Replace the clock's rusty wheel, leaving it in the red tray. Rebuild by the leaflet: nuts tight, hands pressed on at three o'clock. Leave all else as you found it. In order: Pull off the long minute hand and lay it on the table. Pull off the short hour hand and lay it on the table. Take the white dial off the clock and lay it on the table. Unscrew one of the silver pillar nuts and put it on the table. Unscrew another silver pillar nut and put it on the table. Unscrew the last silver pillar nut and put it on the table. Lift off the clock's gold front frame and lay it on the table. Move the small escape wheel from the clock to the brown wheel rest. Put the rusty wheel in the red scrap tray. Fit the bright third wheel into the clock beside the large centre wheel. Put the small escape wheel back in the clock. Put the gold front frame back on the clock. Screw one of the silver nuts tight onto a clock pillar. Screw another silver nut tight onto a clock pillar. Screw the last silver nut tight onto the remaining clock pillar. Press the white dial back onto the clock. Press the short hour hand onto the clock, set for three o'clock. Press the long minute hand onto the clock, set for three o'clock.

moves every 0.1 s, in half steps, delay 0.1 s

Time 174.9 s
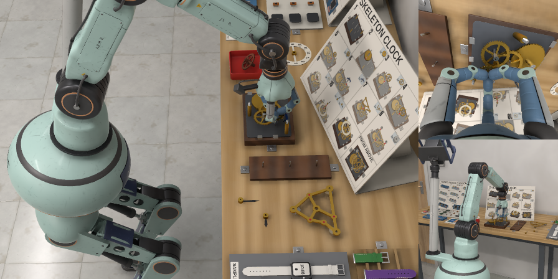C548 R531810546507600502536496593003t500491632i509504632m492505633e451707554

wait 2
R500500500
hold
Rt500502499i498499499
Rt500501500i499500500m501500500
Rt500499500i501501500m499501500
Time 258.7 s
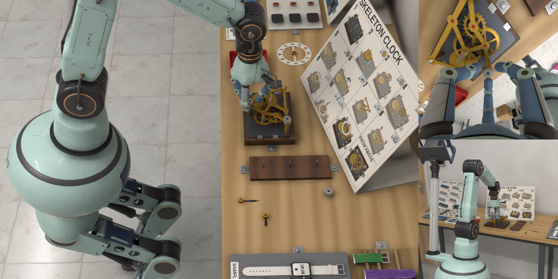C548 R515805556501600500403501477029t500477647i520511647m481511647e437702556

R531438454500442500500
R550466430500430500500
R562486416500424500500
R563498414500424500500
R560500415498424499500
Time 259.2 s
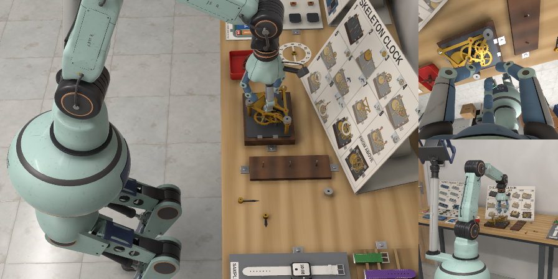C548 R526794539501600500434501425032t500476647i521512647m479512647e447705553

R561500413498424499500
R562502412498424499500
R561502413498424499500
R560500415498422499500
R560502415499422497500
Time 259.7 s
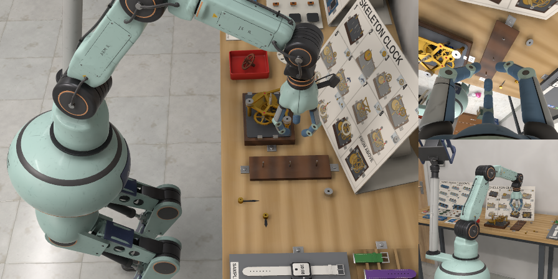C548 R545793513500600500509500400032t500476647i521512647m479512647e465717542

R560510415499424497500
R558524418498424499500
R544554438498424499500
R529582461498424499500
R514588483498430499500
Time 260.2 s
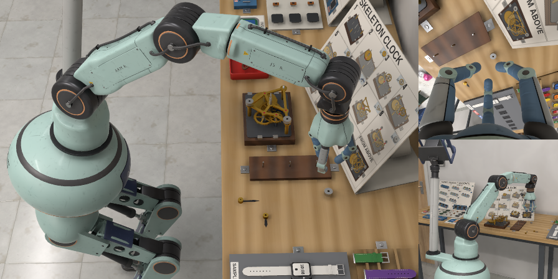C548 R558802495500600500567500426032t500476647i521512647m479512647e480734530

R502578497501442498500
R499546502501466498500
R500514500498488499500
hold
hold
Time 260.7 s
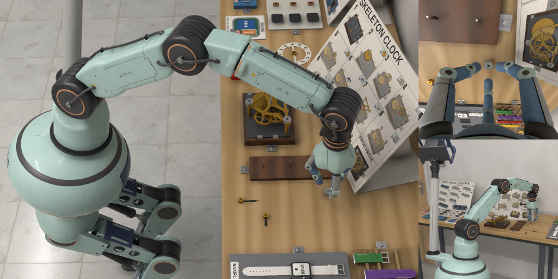C548 R559815494501600500589499454032t500476647i521512647m479512647e481737530

R500516500
R500532500
R500534500
R500526500
R500514500
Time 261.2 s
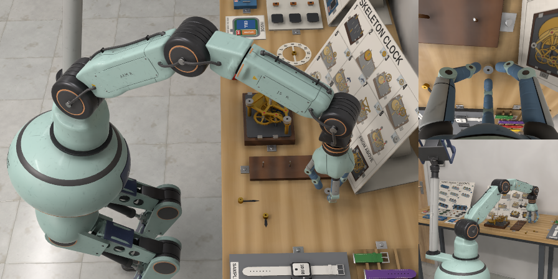C548 R559822494501600500589499454032t500476647i521512647m479512647e482738529

hold
hold
Rt500505500i495498500m504497500
hold
Rt500505500i495497500m504497500
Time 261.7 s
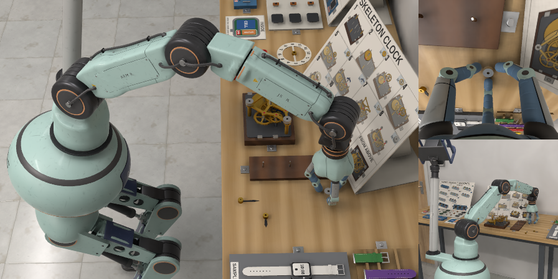C548 R559822493501600500589499454026t500480647i518511647m481511647e482738529

Rt500505500i495497500m505498500
Rt500505500i495497500m505498500
Rt500505500i495497500m505498500
Rt500500499i499499500m505497500
Rt500503498i496497497m503498498
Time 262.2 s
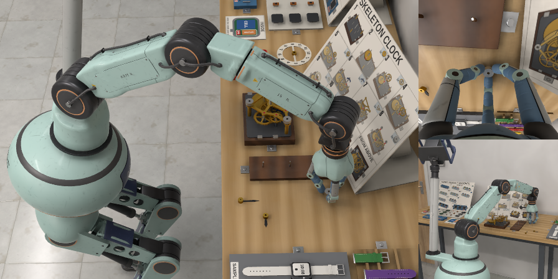C548 R559822494501600500589499454016t500484647i514508648m486508648e482738529

Rt500506497i492495495m507496496
Rt500509496i488493493m509495494
Ri489494495
hold
Rt500508497
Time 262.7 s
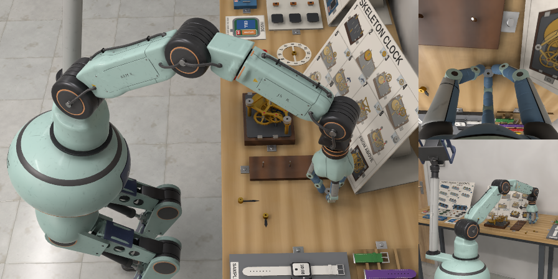C548 R559822493501600500589499454014t500485646i513508647m487507646e482738529

hold
hold
R500474500500486500500
R500444500500466500500
R500416500500436500500
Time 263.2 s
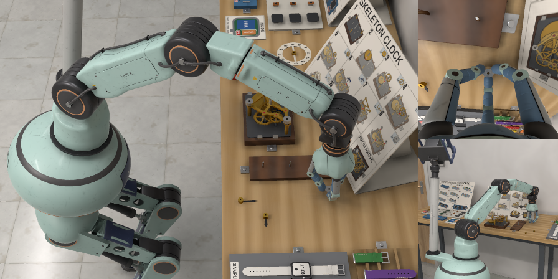C548 R559816494501600499594499466014t500485646i513508647m487507646e481737530

R499404504500412500500i490493494
R493404524500400500500
R486416549500396500500
R480444576500394500500
R475476594499396502500
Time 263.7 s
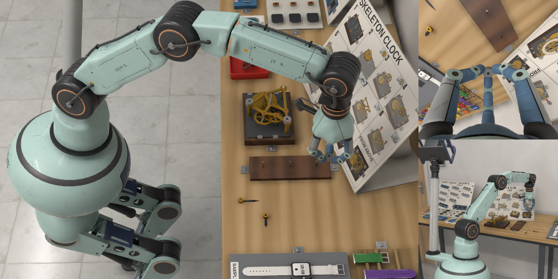C548 R556794504502600500583499555014t500485647i513508647m487507646e475727536

R473494600499398502500
R471498604502396501500
R471500604502398501500
R470500605500394500500
R471500604500396500500
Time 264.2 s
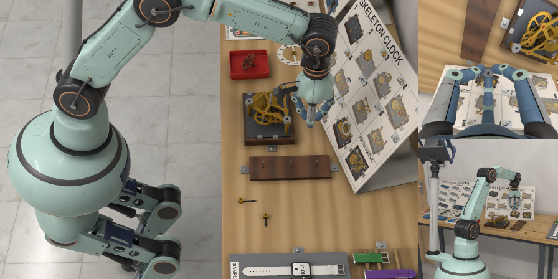C548 R548793532501600499500501600014t500485647i513508647m487507646e464715549

R471500604502396501500
R472500602501398503500
R474500603500398500500
R472510602502396501500
R474522591502402501500
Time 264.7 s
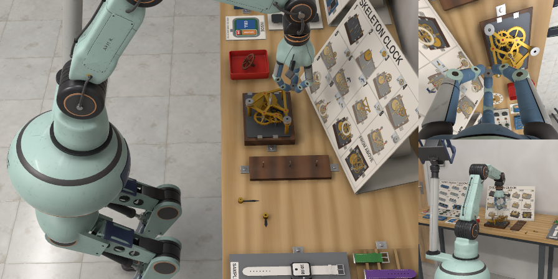C548 R540794561501600499416501554014t500485647i513508647m487507646e456710558

R483538561502420501500
R491548530502444501500
R497534512500470500500i490492494m509496496
hold
hold
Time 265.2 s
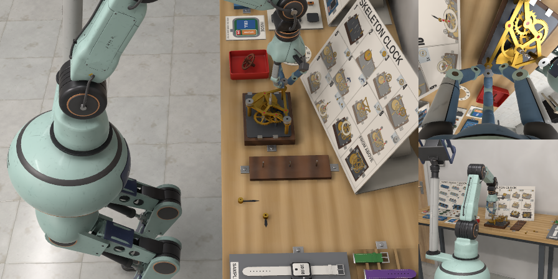C548 R538803570501600499401501511014t500485647i513507647m487508646e457710560

hold
hold
R500504500t500511495i487491492m511494494
R500508500i486491492m512494494
R500510500
R500510500
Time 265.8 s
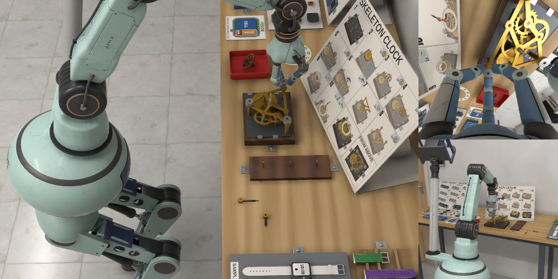C548 R538804570501600499401501512014t500485647i513507647m487507646e457711560

R500510500
R502508501
hold
R500502500
hold
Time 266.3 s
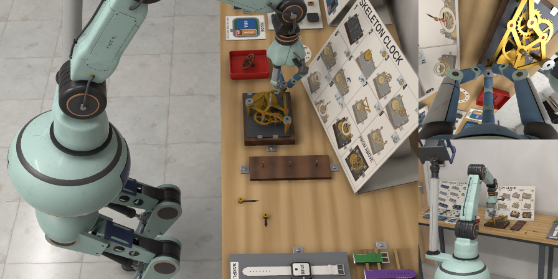C548 R538805570501600499401501512014t500485646i513507647m487508646e458711560

hold
R500502500500550500500
R501502498501600498500
R501502498501616498500
R500502500500618500500
R501502498502618501500
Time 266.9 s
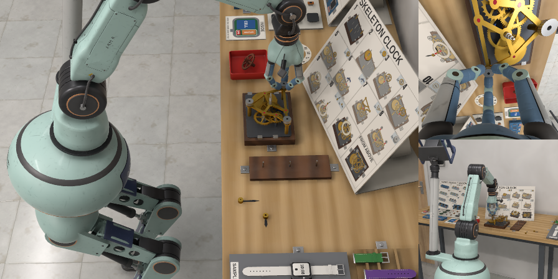C548 R538805570501600499441501581014t500485646i513507647m488508646e458711560

R501502498500616500500
R500502500500618500500
R500502500500618500500
R501502498500616500500
R500502500500618500500
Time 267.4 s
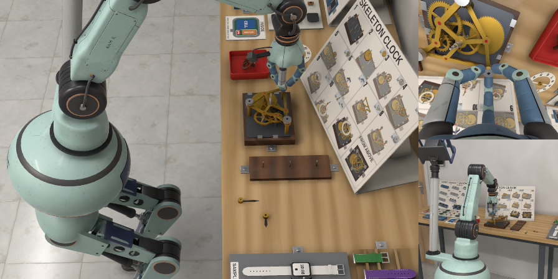C548 R538806570501600499556500583014t500485646i514507647m488508646e458711560

R500502500500618500500
R500502500500618500500
R500502500500616500500
R500502500500618500500
R500502500500618500500t501511494i485492491m510493494
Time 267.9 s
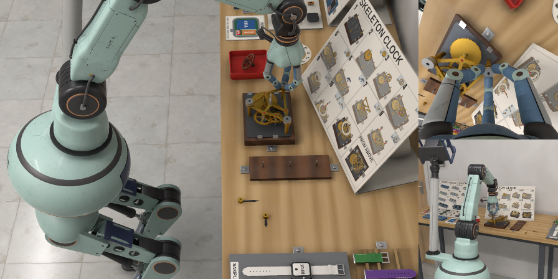C548 R538806570500600500600500497014t500485646i514507647m488508646e458711560

R500502500500618500500
R500502500500618500500
R500502500498616499500
R500502500498618499500
R500500500501618498500
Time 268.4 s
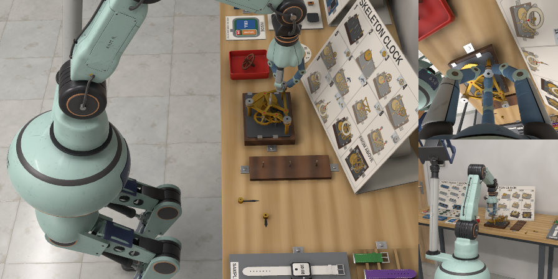C548 R538806570501600499540499408014t500485646i513507646m487507646e458711560

R500500500501616498500
R500502500500618500500t501508496i489494494m509495495
R500502500499618502500t500503499i496498499m503498499
R500502500499608502500t500499500i501500500m499501500
R500502500500568500500t500497500i503502500m497502500
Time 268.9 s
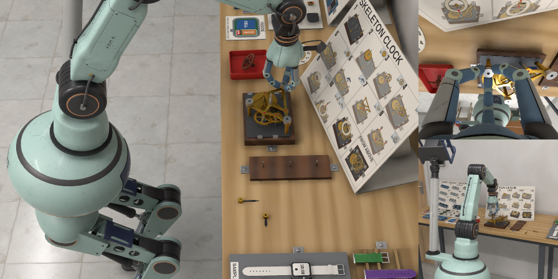C548 R538806570500600500437500422016t500484647i514508647m487508646e458711560

R500502500500516500500t500496500i503502500m496502500
R500500500500454500500
R502500501500406500500i502501500
R500498500500386500500t500499500m499501500
R500498500500382500500t500499500i501501500m499501500
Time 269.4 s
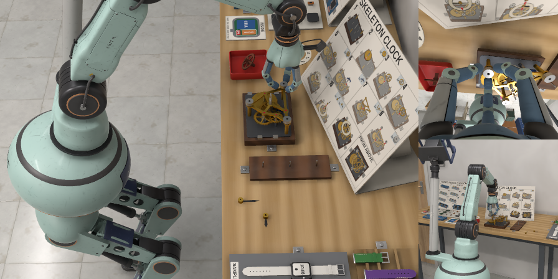C548 R538806570501600500493500400024t500480646i518510647m483510646e458711560

R500500500500382500500
R500500500500384500500
R500500500500384500500
R500500500502382501500
R500500500502382501500
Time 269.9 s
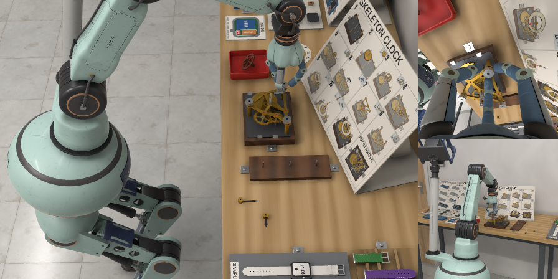C548 R538806570501600500581499441025t500479647i518510647m482510646e458711560

R501500498500384500500
R501498498500384500500
R500498500500382500500
R500500500500382500500
R500500500500384500500
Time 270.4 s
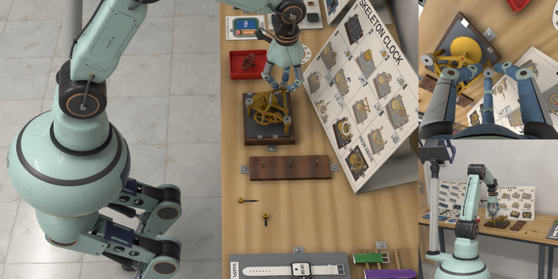C548 R538805570501600500588499547025t500479647i518510647m482510646e458711560

R500500500500384500500
R500500500500384500500
R500500500499382502500
R500500500499382502500
R502500501500382500500
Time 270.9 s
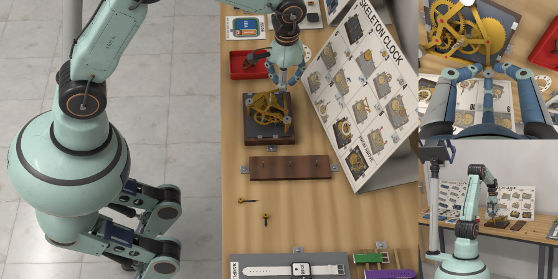C548 R538805570500600499497501600025t500479647i518510647m482510646e458711560

R502498501501382498500
R500498500500382500500
R500500500500382500500t500505500i495497500m504498500
R500500500500384500500
R500500500500390500500t500505500i495497500m504498500
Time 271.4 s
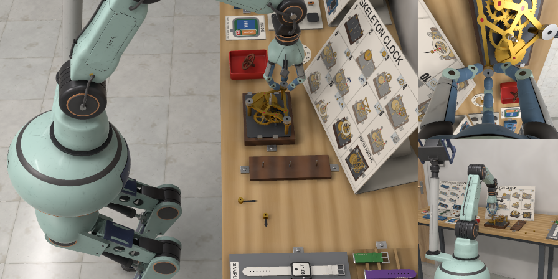C548 R538805570501600500405501531018t500483647i515509647m485509647e458711560

R500500500500430500500t500505500i499499500m504497500
R500500500500476500500t500500499m504497500
Rt500503498i495497497m503498498
Rt500507497i490494495m508496495
R500500500500510500500t500509496i489493494m510496494
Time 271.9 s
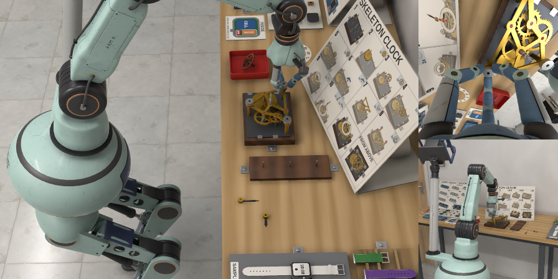C548 R538805570501600499401501511015t500484646i513508647m486507646e458711560

R500500500500550500500i490494495
R500500500500594500500
R500498500500614500500i488496495m509493495
R500498500500616500500t500509496i486495493m510492494
R500500500500618500500i485495492m511491493
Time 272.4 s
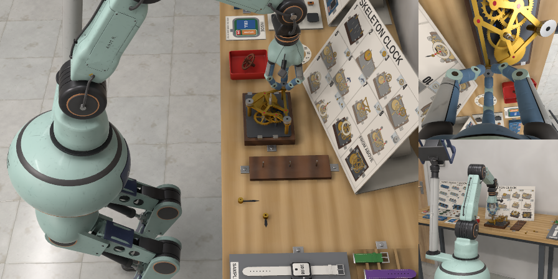C548 R538805570501600500441501581014t500485646i514506647m487508646e458711560

R500500500500616500500t500510495i484494492m512491493
R502498501500616500500
R502498501500618500500
R502500501500618500500
R503500499500618500500
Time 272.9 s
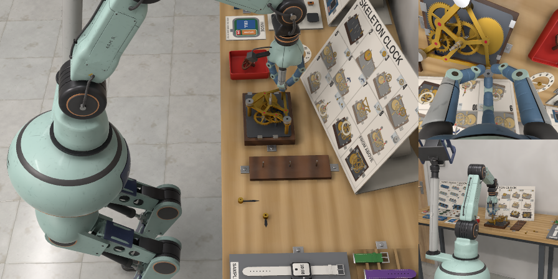C548 R538805570501600500546500589014t500485646i513506646m487508646e458711560

R501498498500618500500
R501498498500618500500
R501500498498618499500i485495492
R501500498498616499500
R501498498500616500500
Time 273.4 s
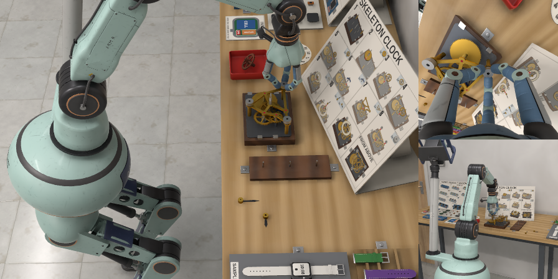C548 R538805570501600500599499486014t500485646i513506646m487508646e458711560

R501498498500616500500
R501500498500618500500
R501500498500618500500i484496493
R501498498500616500500
R499498497500616500500
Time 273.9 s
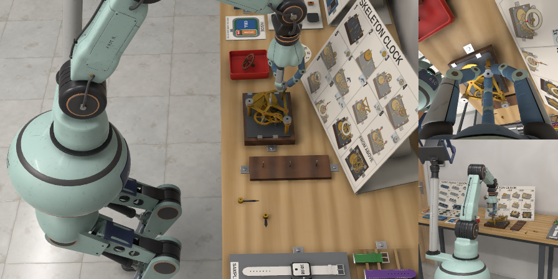C548 R538805570501600500540500408014t500485646i512507647m486507646e458711560

R498500499500616500500
R498500499498618499500t500508497i489497495m510494495
R498500499498618499500t500503499i496499498m503498498
R500500500500610500500t500499500i501500500m499501500
R500500500500568500500t500497500i503502500m497502500
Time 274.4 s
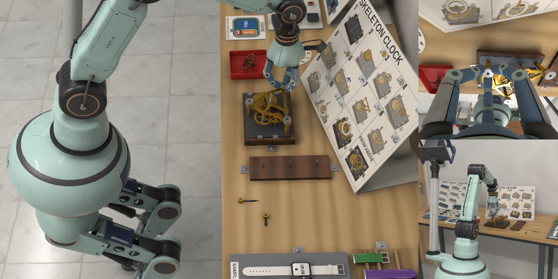C548 R538805570501600500438500422016t500484647i514507647m486508646e458711560

R500500500500516500500t500495500i503502500m496502500
R499500502500454500500
R500500500500406500500t500498500i503502500m498500500
R500500500500386500500m499500500
R500500500500384500500
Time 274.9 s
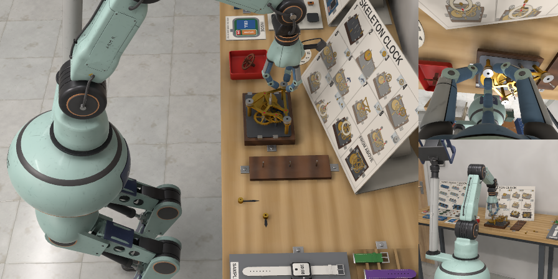C548 R538805570501600500481500402025t500480647i517510647m482510646e458711560

R500500500500382500500t500499500m500501500
R500500500500382500500
R500500500499384502500
R500500500499382502500
R500500500502382501500
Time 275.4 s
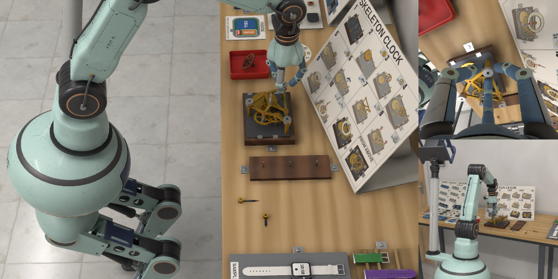C548 R538805570501600499580499440026t500479647i518510647m482510646e458711560

R500500500502382501500
R500500500500382500500
R500500500500384500500
R500500500500384500500
R500500500500384500500
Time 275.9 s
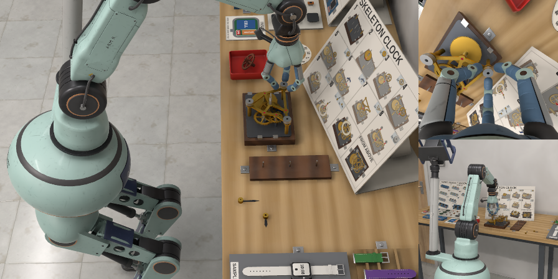C548 R538805570501600500589499546026t500479647i518510647m482511646e458711560

R500500500500382500500
R500500500500382500500
R500500500500382500500
R500500500500382500500
R500500500500384500500
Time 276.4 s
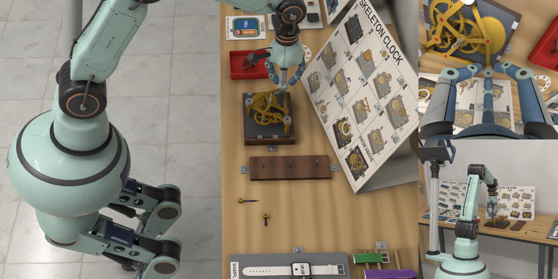C548 R538805570501600500497500600026t500479647i518510647m482511646e458711560

R500500500500382500500
R500500500500382500500
R500500500500384500500t500505500i495497500m504498500
R500500500500382500500
R500500500500390500500t500505500i495497500m504498500
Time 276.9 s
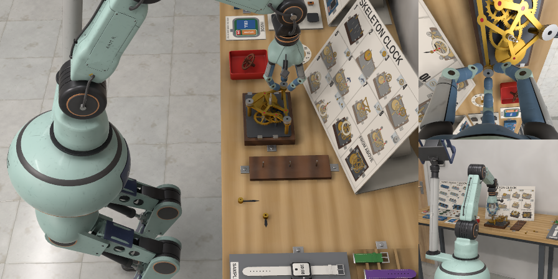C548 R538805570500600500408500540020t500482647i515508647m484509647e458711560

R500500500500434500500t500505500i495497499m504497500
R500500500500476500500t500505500i499499499m504497500
Rt500502499i496497498m503499499
Rt500506496i491494495m508496495
R500500500500510500500t500508496i489492494m510495494
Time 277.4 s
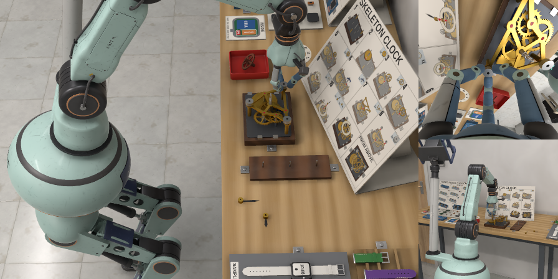C548 R538805570500600500401500511015t500485647i513509647m486508647e458711560

R500500500498550499500t500508496
R500500500498594499500
R500498500501614498500i489493494m509493495
R501498498501616498500t500509495i488492493m510492494
R501500498500618500500t500510495i486492492m511491493
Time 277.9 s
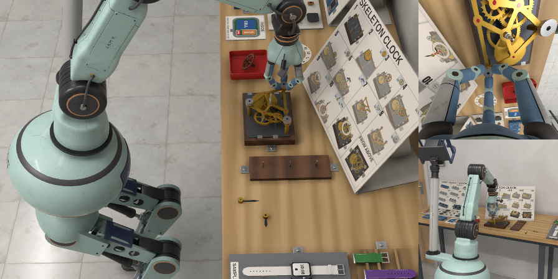C548 R538805570501600500441501580014t500485646i513508647m487509646e458711560

R500500500499618502500t500510495i486491492
R500498500500618500500
R501498498500616500500
R501498498500618500500
R500498500500618500500
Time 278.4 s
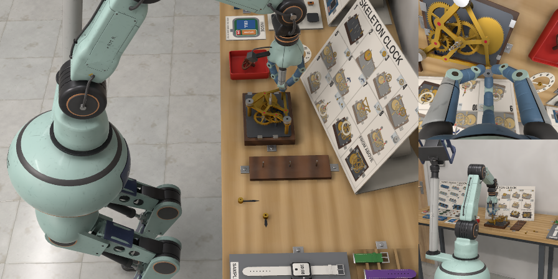C548 R538806570501600500547500588014t500485646i513508647m488508646e458711560

R500498500500616500500
R501498498500618500500
R500498500500616500500
R500498500498616499500
R500498500498618499500
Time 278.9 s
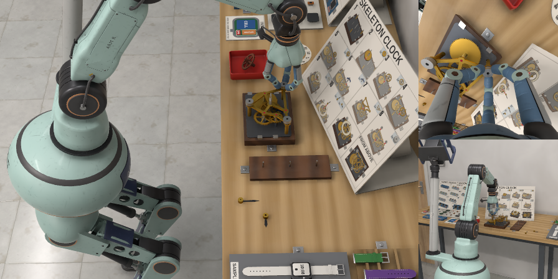C548 R538806570501600499599499486014t500485646i512507647m487508646e458711560

R500498500500618500500
R500498500500618500500
R500498500500616500500
R500498500501618498500
R500498500499618497500
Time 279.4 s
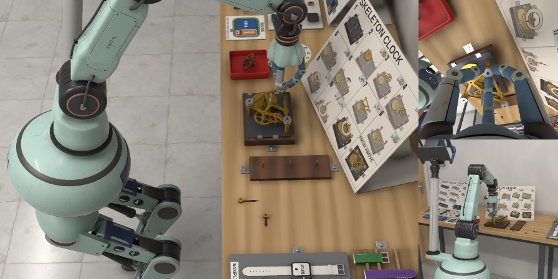C548 R538806570501600500541500409014t500485646i512507647m487508646e458711560

R500498500498618499500
R500498500500618500500t500508496i490493494m508493495
R500500500500618500500t500503499i497498499m503498499
R500500500500610500500t500499500i501500500m499500500
R500498500500568500500t500497500i503502500m498502500
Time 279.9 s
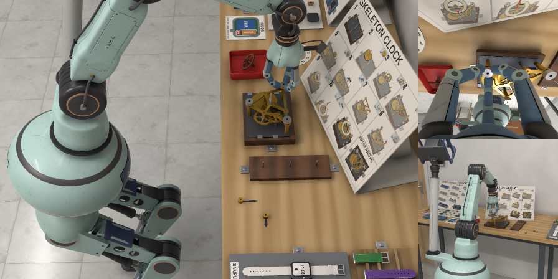C548 R538806570501600500437500422016t500484647i513508647m486509647e458711560

R500500500500514500500t500495500i504502500m496502500
R500500500500452500500
R500500500500406500500t500498500i503502500m498500500
R500500500500388500500m499500500
R500500500500382500500
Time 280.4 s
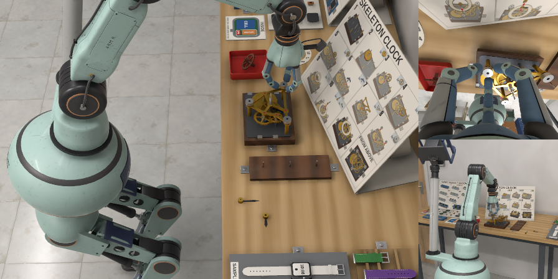C548 R538805570501600500481500402025t500479647i517510647m483510647e458711560

R500500500500382500500i501500500
R500500500500384500500
R500500500500382500500
R500500500499384502500
R500500500499384502500
